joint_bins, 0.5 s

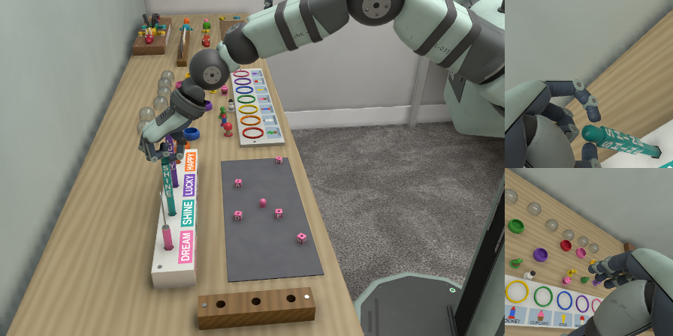R joints 156 30 36 97 58 -17 -18, 546 -265 330, 0 0 -100, 97 -26 0, 81, tips 13 -10 103, 18 89 104, 3 90 105, -11 90 102. L joints 125 8 8 67 27 -20 6, 680 301 167, 0 0 -100, -87 -50 0, 5, tips 5 -27 90, 25 -50 91, 5 -38 60, -8 -35 53. Torso joints 700. Base. Camera 361 940 600, 19 -82 -54, -98 -22 -1

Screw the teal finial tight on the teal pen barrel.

128 128 128 128 128 128 128 255 128 128 128 128 128 128 128 128 128 128 128 128 128 128 128 128 128 128 128 18 136 127 127 121 130 127 128 128 128 128 128 128 128 128 128 128
